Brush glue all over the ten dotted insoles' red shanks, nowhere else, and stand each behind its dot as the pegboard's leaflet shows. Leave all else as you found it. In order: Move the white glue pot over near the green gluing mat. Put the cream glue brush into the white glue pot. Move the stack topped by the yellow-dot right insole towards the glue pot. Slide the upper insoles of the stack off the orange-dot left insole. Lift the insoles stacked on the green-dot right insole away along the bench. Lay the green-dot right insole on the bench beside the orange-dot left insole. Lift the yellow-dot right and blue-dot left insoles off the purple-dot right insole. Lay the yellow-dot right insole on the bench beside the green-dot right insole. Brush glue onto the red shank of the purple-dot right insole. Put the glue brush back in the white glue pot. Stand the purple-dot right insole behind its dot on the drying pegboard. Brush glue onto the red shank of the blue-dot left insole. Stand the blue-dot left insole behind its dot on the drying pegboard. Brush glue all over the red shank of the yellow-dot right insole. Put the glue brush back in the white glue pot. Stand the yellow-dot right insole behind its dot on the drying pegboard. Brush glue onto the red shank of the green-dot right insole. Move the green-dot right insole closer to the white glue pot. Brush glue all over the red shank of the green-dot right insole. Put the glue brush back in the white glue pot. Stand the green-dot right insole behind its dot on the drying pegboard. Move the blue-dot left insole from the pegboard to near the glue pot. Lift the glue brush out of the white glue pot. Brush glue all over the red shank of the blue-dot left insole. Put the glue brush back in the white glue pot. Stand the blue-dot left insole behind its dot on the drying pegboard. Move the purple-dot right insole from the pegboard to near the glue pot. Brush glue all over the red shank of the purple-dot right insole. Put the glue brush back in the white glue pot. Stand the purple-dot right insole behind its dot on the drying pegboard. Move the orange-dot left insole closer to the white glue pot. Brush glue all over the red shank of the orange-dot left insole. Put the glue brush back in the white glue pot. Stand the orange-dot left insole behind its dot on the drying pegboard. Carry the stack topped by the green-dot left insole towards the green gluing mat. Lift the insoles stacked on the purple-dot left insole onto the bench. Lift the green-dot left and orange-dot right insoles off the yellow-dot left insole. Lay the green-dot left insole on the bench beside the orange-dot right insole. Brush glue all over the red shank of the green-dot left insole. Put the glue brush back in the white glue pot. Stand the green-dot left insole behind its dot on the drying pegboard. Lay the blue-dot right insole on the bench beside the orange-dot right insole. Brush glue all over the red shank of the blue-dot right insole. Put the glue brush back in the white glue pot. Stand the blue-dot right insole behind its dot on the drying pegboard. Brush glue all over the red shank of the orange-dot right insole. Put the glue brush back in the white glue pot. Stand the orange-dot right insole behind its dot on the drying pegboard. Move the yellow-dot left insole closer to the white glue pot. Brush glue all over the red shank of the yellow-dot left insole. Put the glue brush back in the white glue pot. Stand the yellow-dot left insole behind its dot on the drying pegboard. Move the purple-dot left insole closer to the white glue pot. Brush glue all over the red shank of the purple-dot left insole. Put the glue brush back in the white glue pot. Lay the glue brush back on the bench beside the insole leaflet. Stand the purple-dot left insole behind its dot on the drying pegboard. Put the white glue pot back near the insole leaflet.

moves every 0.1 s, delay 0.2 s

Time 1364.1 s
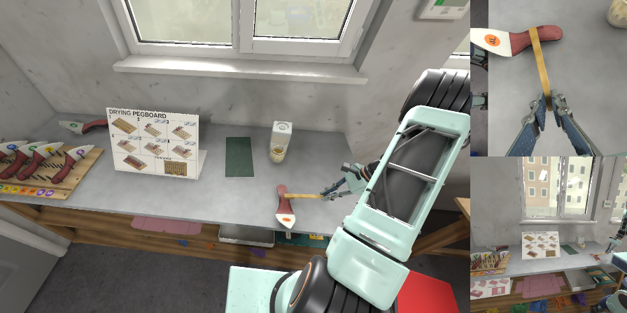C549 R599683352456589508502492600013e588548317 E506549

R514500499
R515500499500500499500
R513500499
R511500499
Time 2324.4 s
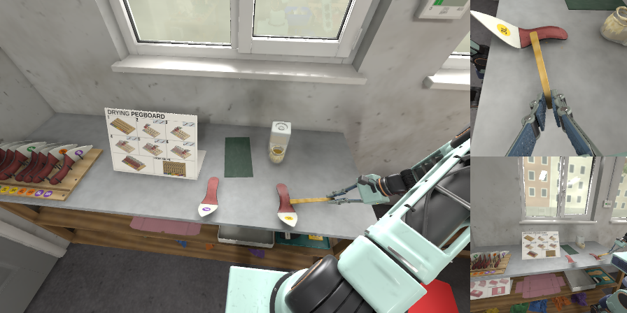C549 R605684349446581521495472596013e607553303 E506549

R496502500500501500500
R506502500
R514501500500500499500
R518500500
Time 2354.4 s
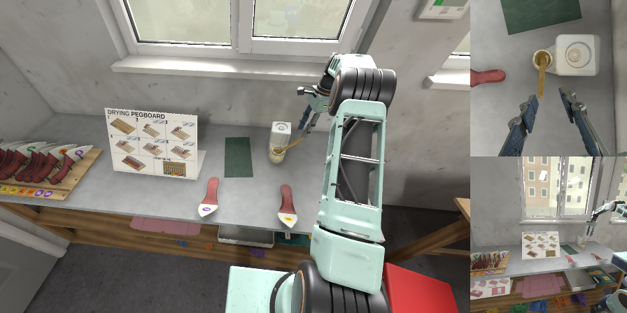C549 R579645413485599499491499600046e564554332 E506549

R499501498499504500490
R498502495498509500500
R498503492498513500500
R498504491498515500500
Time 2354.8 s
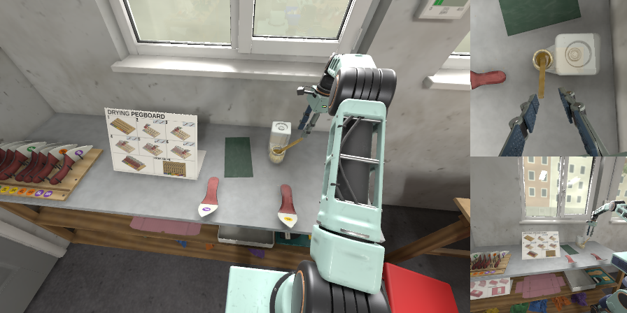C549 R579646412485599499496500600039e563553332 E506549

R498509492498513500500
R497513495499509500500
R497517497499505500500
R497519499
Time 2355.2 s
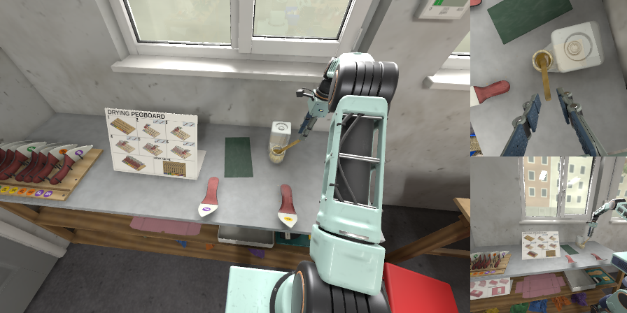C549 R578649409485599499516503599036e562550331 E506549

R498518500
R498514500
R498508500
R499503500
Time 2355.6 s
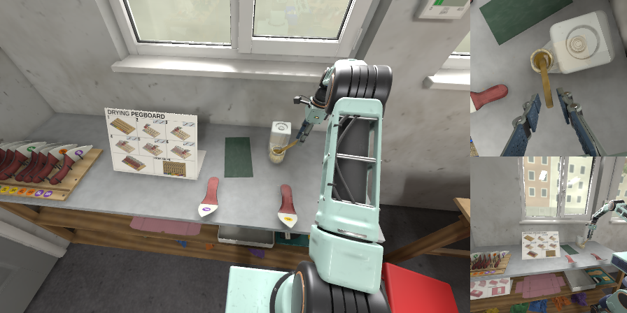C549 R577656408485599499518504598036e561552332 E506549

hold
hold
R500500500500500500474
R500500500
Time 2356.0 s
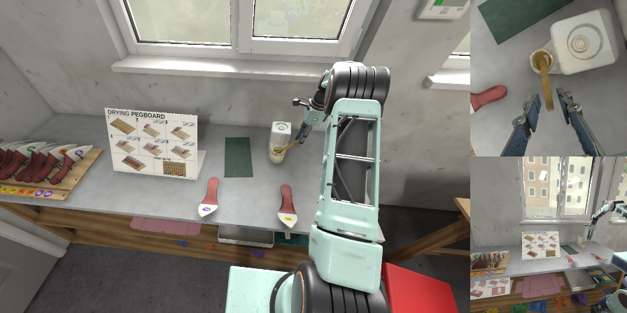C549 R576658408485599499518504598036e561553332 E506549

hold
hold
hold
hold
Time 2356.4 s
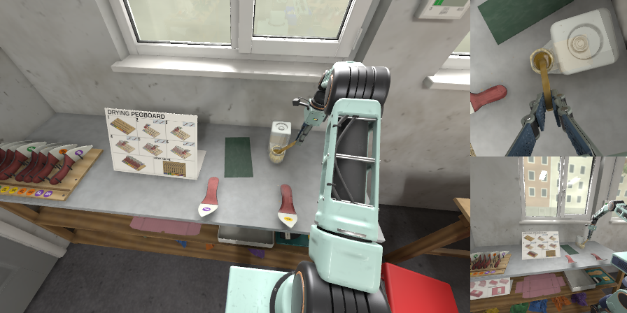C549 R576658408485599499518504598013e561553332 E506549

R500500500500500500496
hold
hold
hold
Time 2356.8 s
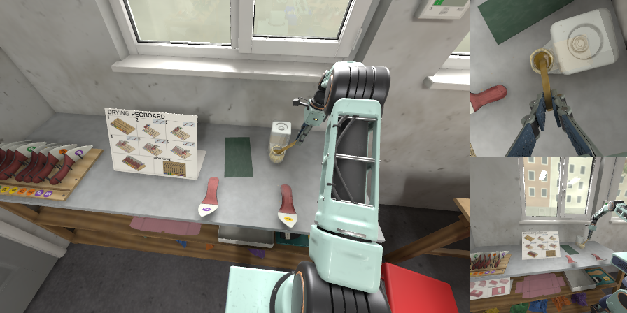C549 R576658408485599499518504598013e561553332 E506549

hold
R497495500500499497500
R493490501500499493500
R490487501500498490500
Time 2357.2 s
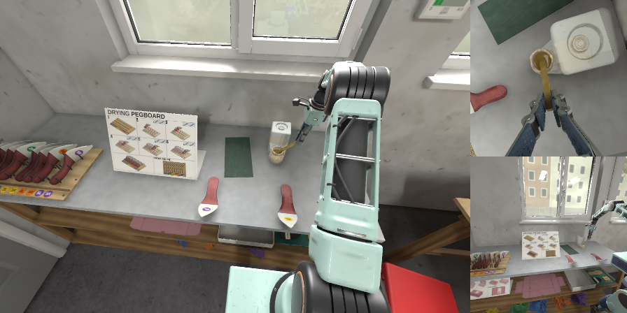C549 R576658408485599499518504598013e561553332 E506549

R488487501500498489500
R489486501499498489500
R489485502499498489500
R491483502499499489500
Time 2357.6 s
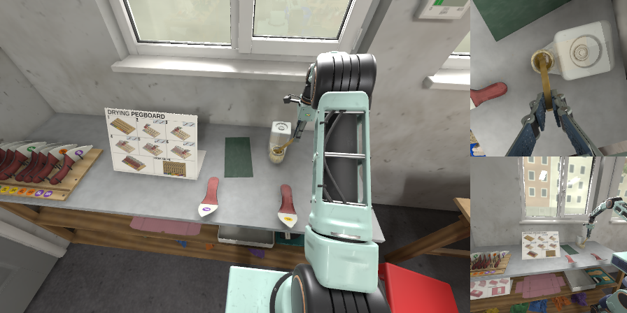C549 R572652408500600499516501599013e552548331 E506549

R493480501499499489500
R494476500499499491500
R495476500499500492500
R497482500499500494500
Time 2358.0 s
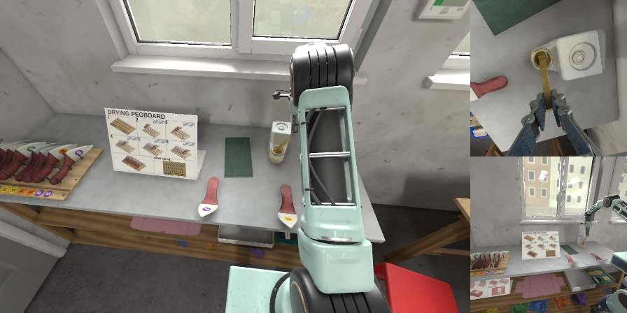C549 R569645409515599498514500599013e541544329 E506549

R498489501499500496500
R499494500
R498497500
R499498500500500499500
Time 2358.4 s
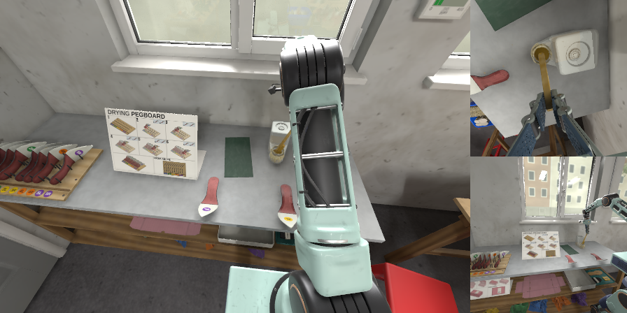C549 R567637409525597497514500599013e536543328 E506549

R499498501
R499498501
R499498500
R499498499500500499500
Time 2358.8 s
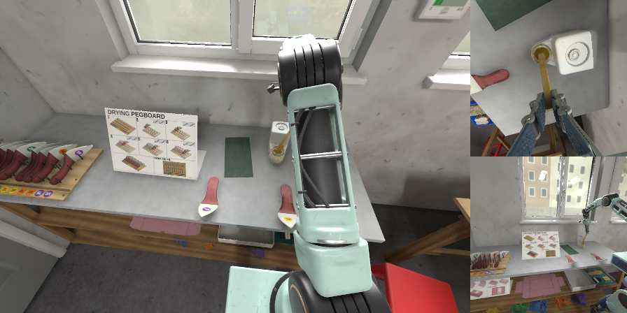C549 R567636409526597497513499599013e535543328 E506549

R499498500
R499498500
R499498500
R499497500499500499500
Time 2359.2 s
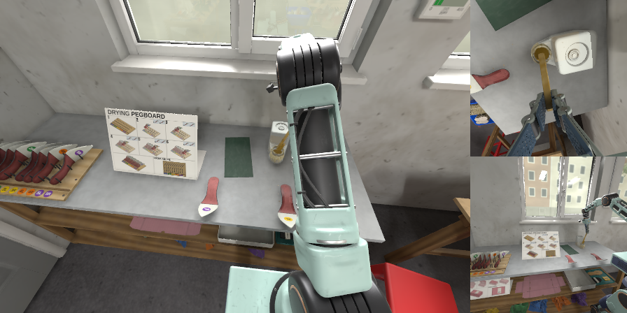C549 R566635409527596497513499599013e535542327 E506549

hold
R499499500
R499498500
R499497500500500499500
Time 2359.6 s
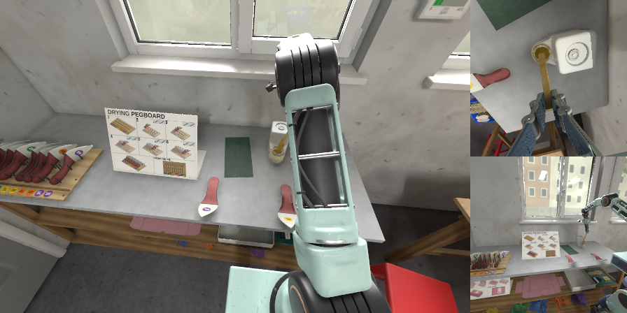C549 R566634409527596496514500599013e534543328 E506549

R499497501
R499497501
R499498500
R499498500500500499500
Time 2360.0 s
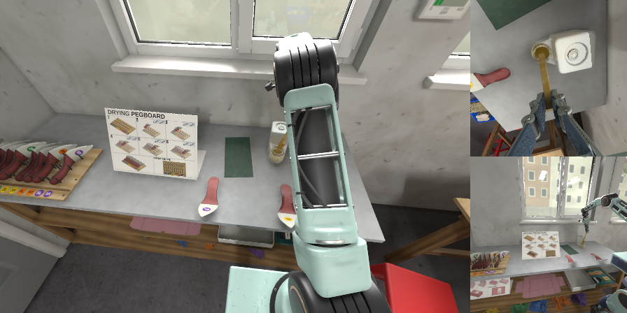C549 R565633409528596496514500599013e534543327 E506549

R499498500
R499498500
R499498500
R499498500500500499500
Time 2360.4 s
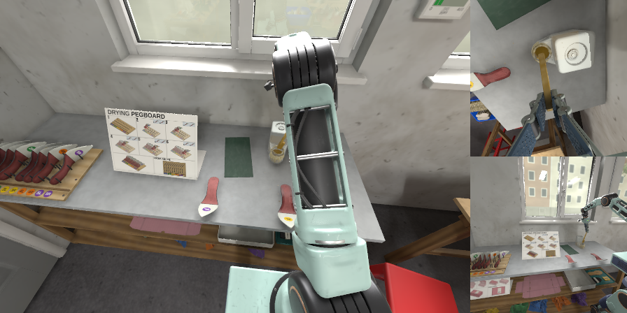C549 R565632409529596496513500599013e533543327 E506549

R499498500
R499498500
R499497500
R499498500500500499500
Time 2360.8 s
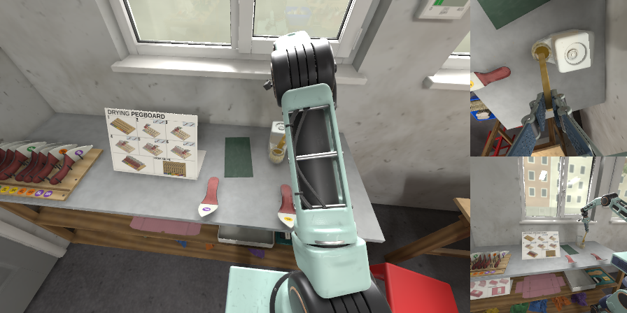C549 R564631409530595496513500599013e532542327 E506549

R498498500
R498498500
R499497500
R500496500500500499500
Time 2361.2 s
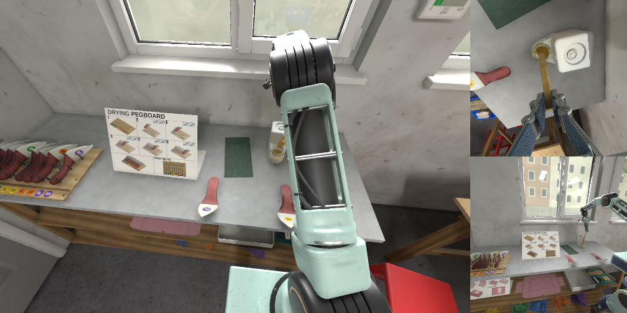C549 R564630409531595496513500599013e532542327 E506549

R500495499500500500500
R504496491500500505500
R511499481501500512500
R515506474502499517500
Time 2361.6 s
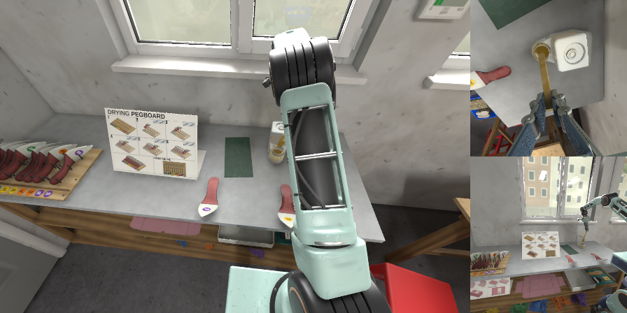C549 R564628409530595496513500599013e532542326 E506549

R516513471502499518500
R515518470502500519500
R516520470502500519500
R516521470502499519500
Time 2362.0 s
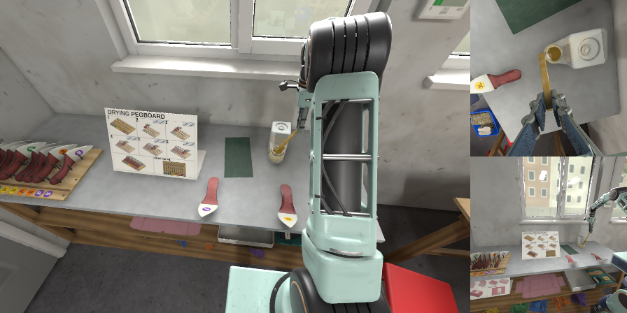C549 R569631399510599498513500599013e542532319 E506549

R516522470502499519500e542498489
R516523471502499519500
R517525470502499519500
R517527470502500519500
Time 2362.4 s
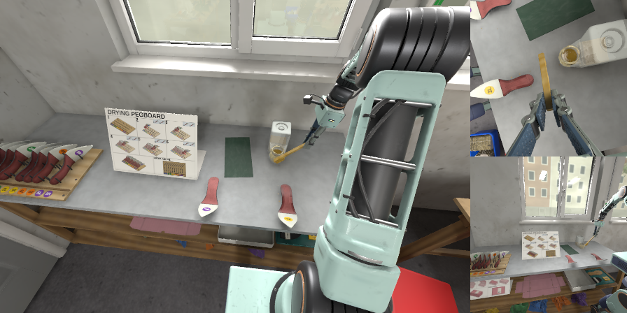C549 R577641384479598502512501599013e559529314 E506549

R517528470502500519500
R516529470503499519500
R516531470503499518500
R516532470502500518500
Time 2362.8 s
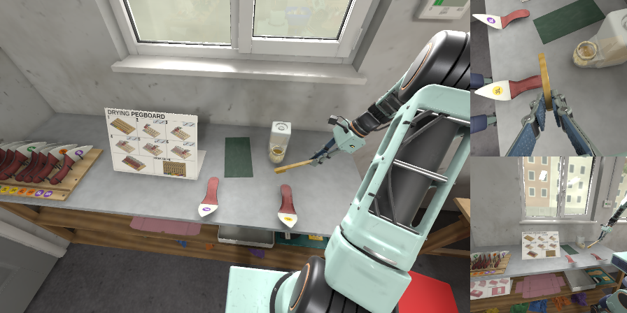C549 R585653371451587504511501599013e578534312 E506549

R517534470502500518500
R517535470503500518500
R516535471503500518500
R512529477502500514500
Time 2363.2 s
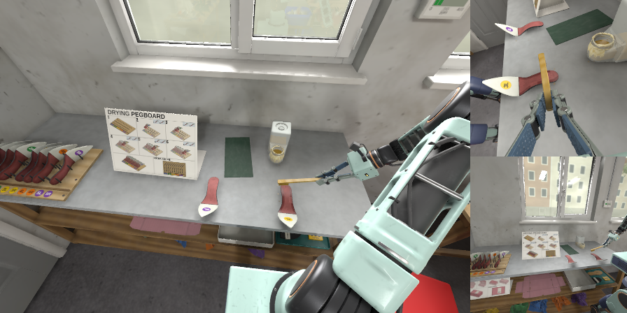C549 R592667359429570507510500599013e598550310 E506549

R507520486501500508500
R503510493500499503500
hold
hold
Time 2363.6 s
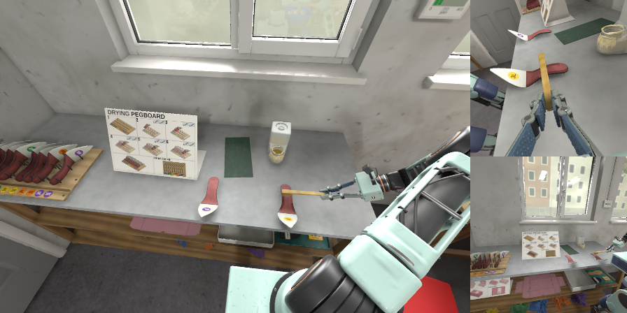C549 R597678350417555509510499599013e612570307 E506549

R500500500
R501501499501500500500
R504502498503500500500
R508504495506501500500
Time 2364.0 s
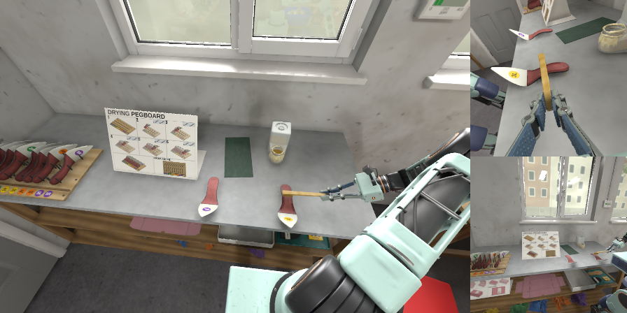C549 R597679350417556508509500600013e613571307 E506549

R512507492510501500500
R515508490512500500500
R513507491511500500500
R509506494508500500500
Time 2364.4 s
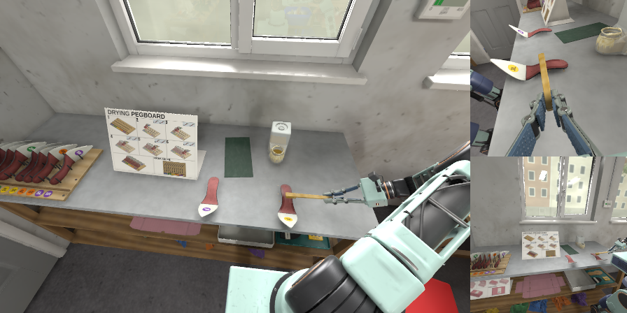C549 R601681347417554515510488599013e616573303 E506549

R505509497
R501511500501500500500
R491508501
R483504502
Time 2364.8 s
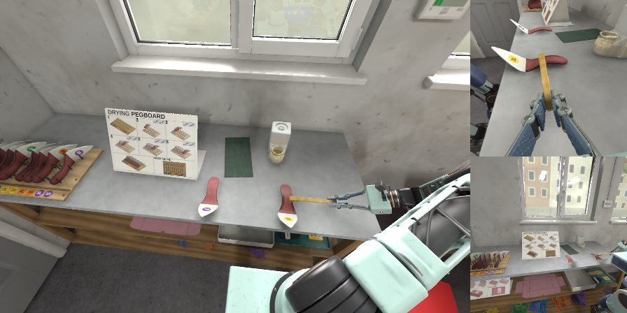C549 R604684345417552520510479597013e620577299 E506549

R488502502500501499500
R499502501
R511501499500500499500
R517500497
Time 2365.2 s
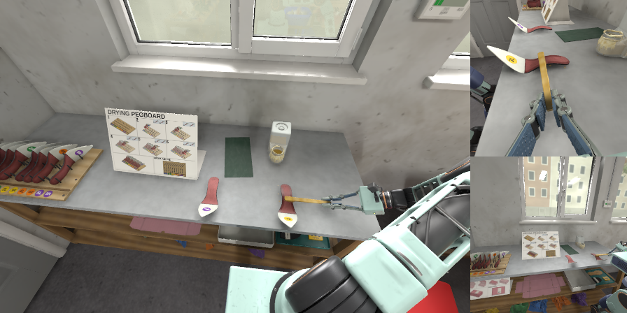C549 R600686346418553521511478597013e619577299 E506549

R520500497500500499500
R518500497
R503498500
R487497502
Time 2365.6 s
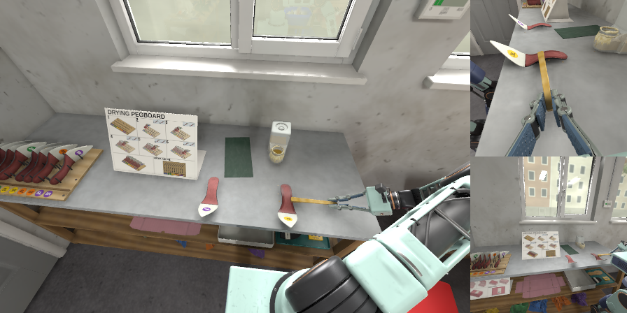C549 R607687345418554521510478597013e620579298 E506549

R478498503
R479500503
R489502502
R499502500500500499500
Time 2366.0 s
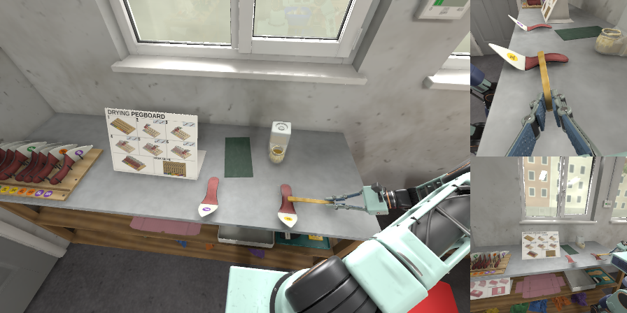C549 R602686346419554521510478597013e620576299 E506549

R510501498
R517500498
R520501498
R518500497
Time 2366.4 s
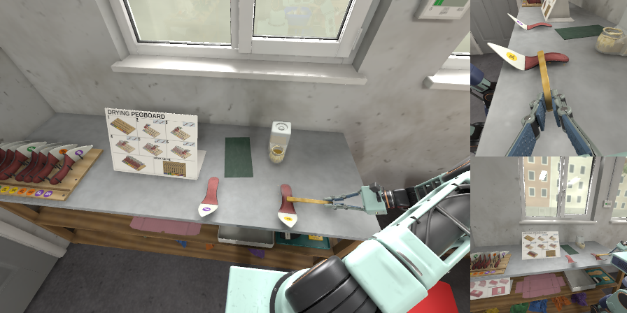C549 R602686346419555521510478597013e619576299 E506549

R503498499
R487497502
R478498503500500499500
R479500502
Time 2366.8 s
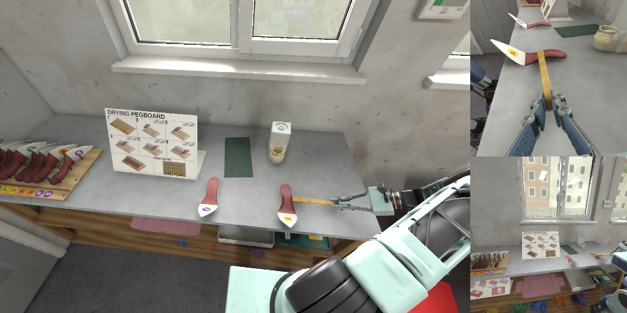C549 R607686345419555521510478597013e620579298 E506549

R488502501
R500502501500500500500
R510501499
R517500498500501499500
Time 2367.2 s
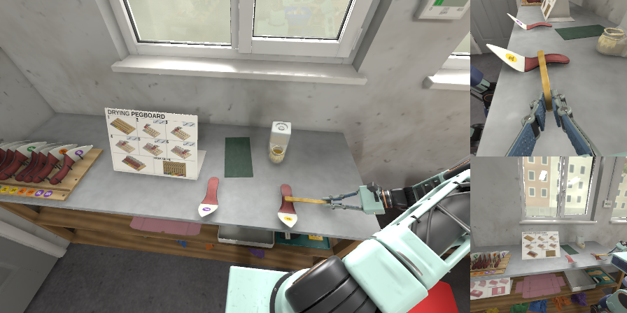C549 R600686346420556521510478597013e619574299 E506549

R521500497
R518500497
R502499500
R486497502
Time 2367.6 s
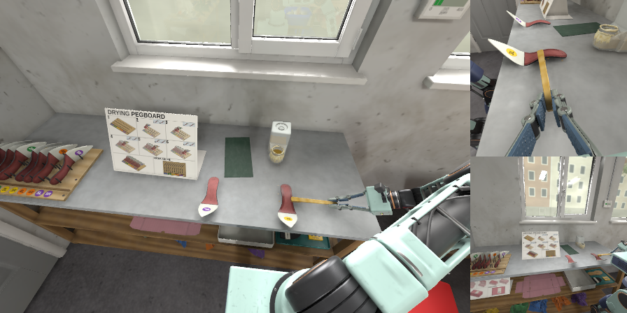C549 R607686345420556521510478597013e620576298 E506549

R478498503
R479500503
R489501502
R500502500500500499500
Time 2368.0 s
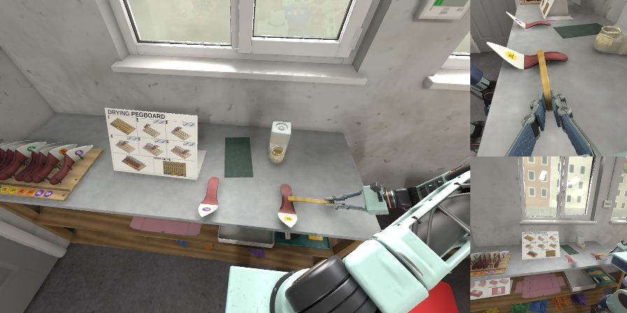C549 R602686346420556522511478597013e619574299 E506549

R510502498
R517501497
R521500497499500499500
R518499498
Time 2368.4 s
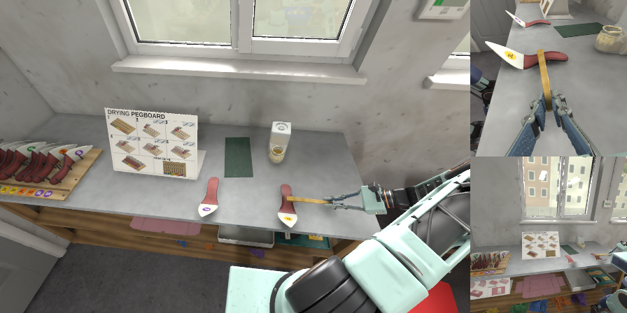C549 R603686346421557522510478597013e619573299 E506549

R502498500
R486497502
R479498503
R480500503
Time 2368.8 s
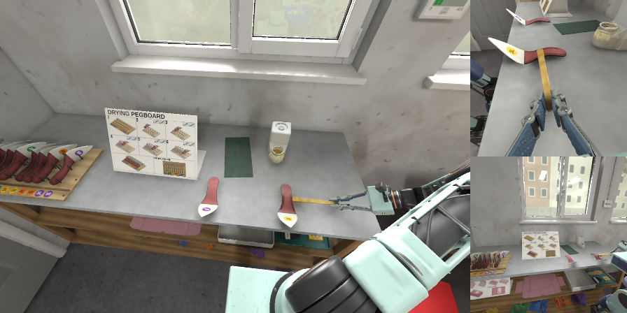C549 R606686345421558521510478597013e619575298 E506549

R488502502
R499502500
R510501498500500499500
R517501497
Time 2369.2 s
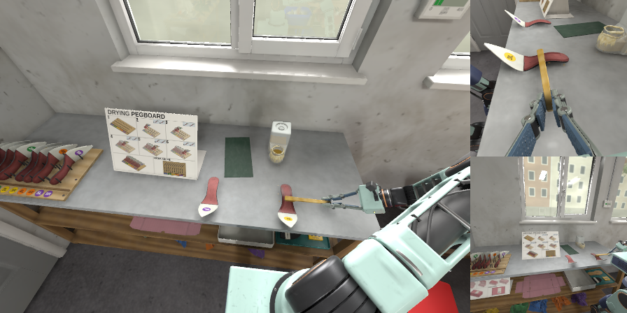C549 R600686346421558521510478597013e618571300 E506549

R520500497
R518500498
R503498500
R487497502
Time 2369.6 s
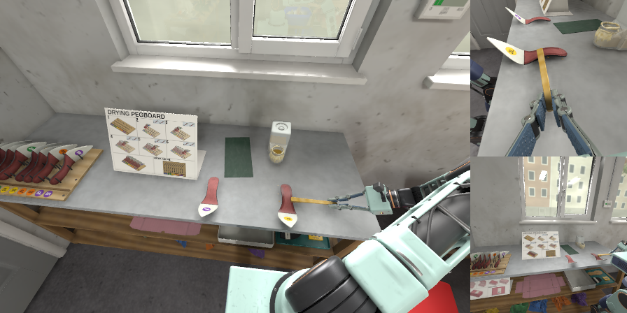C549 R607686345422559521510478597013e619574299 E506549

R478498503
R479500503
R489502502500500500500
R499502500500500499500
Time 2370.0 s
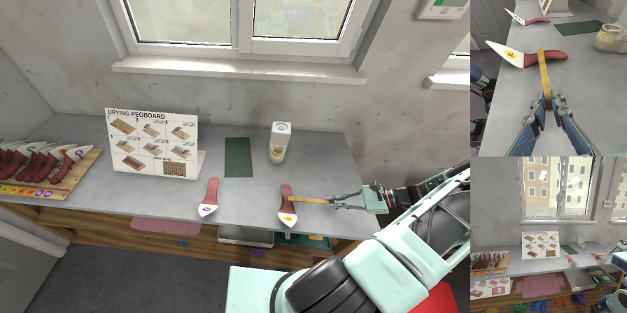C549 R602686346422559521510478597013e618572299 E506549

R509501498
R517500497
R521501496
R518500498498500499500
